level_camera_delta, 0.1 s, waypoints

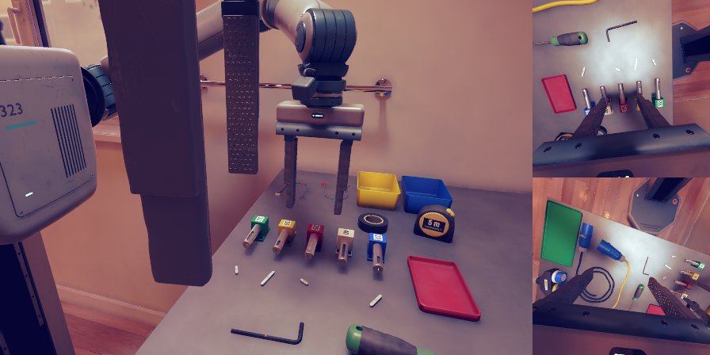R -28 79 182, 0 100 0, 12 0 99, 128. L 84 228 481, 0 100 0, -96 0 30, 70. Camera 345, 0 36 93, 100 -1 0

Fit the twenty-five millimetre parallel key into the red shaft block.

R500500501500500500500 L500484500500500501500
